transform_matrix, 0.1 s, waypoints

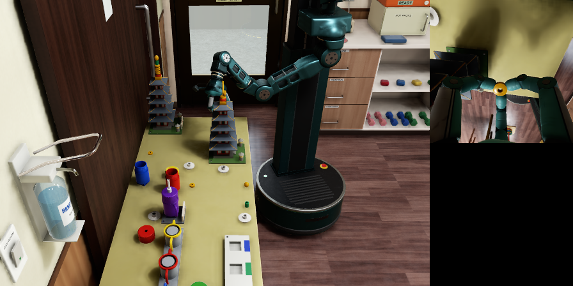R 113 -542 865, 10 0 -100, -76 64 -8, 16, tips 0 -19 137, 14 8 136, -11 7 131. Base. Camera 1679 -915 1808, -80 19 -57, 23 97 -1
matrix: -0.640 -0.762 0.095 0.113 -0.766 0.643 -0.004 -0.542 -0.058 -0.076 -0.995 0.865; gripper: 0.016; thumb: 0.000 -0.019 0.137; index: 0.014 0.008 0.136; middle: -0.011 0.007 0.131
base: 0.000 0.000 0.000

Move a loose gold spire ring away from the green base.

matrix: -0.656 -0.747 0.108 0.095 -0.751 0.661 0.011 -0.527 -0.079 -0.074 -0.994 0.794; gripper: 0.002; thumb: 0.000 -0.015 0.135; index: 0.012 0.006 0.135; middle: -0.009 0.005 0.131
